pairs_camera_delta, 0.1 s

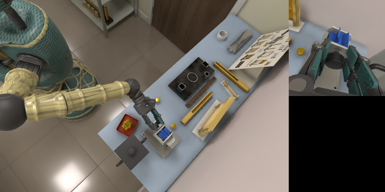R 61 143 932, 54 80 26, -69 60 -40, 36. Base. Camera 1091, 5 -33 -94

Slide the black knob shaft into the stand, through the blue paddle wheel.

position x=+10 y=+11 z=+0 rotation rx=-0.6 ry=+1.0 rz=-0.7 grip=-10 | base forward=+0 left=+0 turn_left=+0.0
